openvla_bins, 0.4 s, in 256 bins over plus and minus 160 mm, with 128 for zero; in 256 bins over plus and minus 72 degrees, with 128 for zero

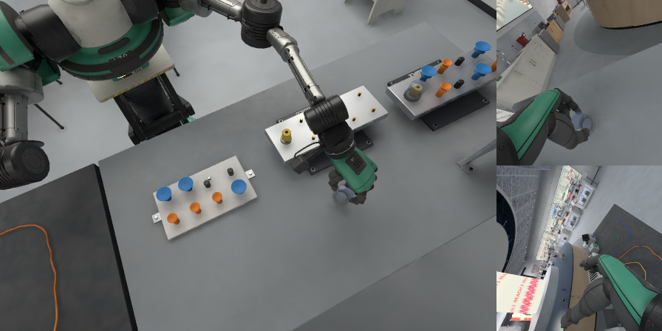R -640 12 240, 24 82 -53, -89 40 23, 96, tips 15 -12 123, 21 106 124, 4 106 125, -13 107 122, -28 104 102. L 224 65 620, 7 45 89, -74 -57 35, 18, tips 15 -24 124, 15 -71 125, 7 -44 65, -10 -40 58, -21 -41 52. Base. Camera 665, -8 -44 -90

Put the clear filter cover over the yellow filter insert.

128 128 128 128 128 128 255 128 128 128 128 128 128 128 128 128 128 128 128 128 128 128 118 108 109 128 125 119 8 128 128 128 128 128 128 128 127 128 128 127 127 128 128 128 128 128 128
